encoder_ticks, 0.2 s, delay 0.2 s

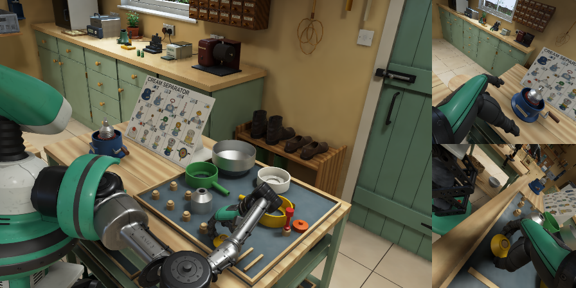R joints 112 132 -99 112 121 -88 -83, 228 -490 24, 1 2 -100, 45 90 2, 52, tips 15 13 124, 24 81 125, 6 80 125, -10 41 61, -21 40 56. L joints 47 76 -25 113 84 -42 67, 577 242 171, 25 -78 -57, -95 -31 1, 96, tips 15 12 123, 23 -106 124, 6 -106 125, -10 -40 66, -21 -39 60. Torso joints 191. Base. Camera -562 -569 738, 88 13 -45, 17 -98 5
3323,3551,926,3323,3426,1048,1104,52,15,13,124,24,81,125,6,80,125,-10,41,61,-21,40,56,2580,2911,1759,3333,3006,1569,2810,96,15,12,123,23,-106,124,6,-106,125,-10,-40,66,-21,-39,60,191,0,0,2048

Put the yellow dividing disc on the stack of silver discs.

3317,3539,994,3344,3454,1022,1166,37,15,18,124,24,78,125,6,79,125,-10,41,61,-21,40,55,2580,2911,1759,3332,3006,1569,2809,96,15,12,123,23,-106,124,5,-106,125,-10,-40,66,-21,-38,61,191,0,0,2048
